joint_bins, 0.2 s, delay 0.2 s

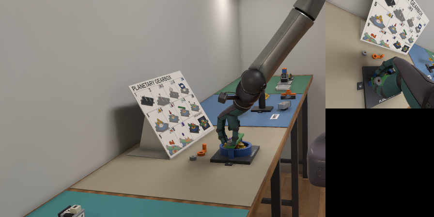R joints 59 28 55 130 77 -30 -74, 454 -90 74, -1 0 -100, 89 -45 -1, 28, tips 15 25 124, 24 68 125, 6 68 125, -10 41 65, -21 39 58. Torso joints 683. Camera -91 1127 467, 54 -82 -20, -84 -53 -8

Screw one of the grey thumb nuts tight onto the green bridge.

128 128 128 128 128 128 127 74 128 128 128 128 128 128 128 128 128 128 128 128 128 128 128 128
